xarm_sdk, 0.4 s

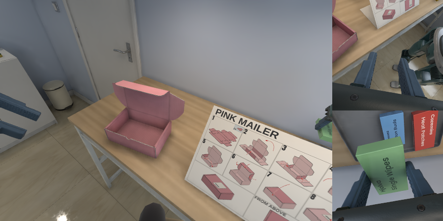R 449 -615 171, 29 -19 -94, 56 83 0, 55. L 336 240 377, 0 -75 -67, -100 0 0, 36. Base. Head -4 40. Camera 114 -6 578, 76 -5 -64, -7 -100 0
right.set_servo_cartesian([448.5, -615.2, 171.2, 179.8, 20.3, 146.0])
right.set_gripper_position(428)
left.set_servo_cartesian([335.9, 239.7, 376.9, 179.9, -48.2, -90.2])
left.set_gripper_position(277)
base.move(0.0, 0.0, 0.0)
head.move(-4.1, 40.1)

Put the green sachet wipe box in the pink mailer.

right.set_servo_cartesian([464.2, -521.4, 249.0, 180.0, 20.2, 146.7])
right.set_gripper_position(414)
left.set_servo_cartesian([335.8, 239.9, 376.9, 179.9, -48.2, -90.2])
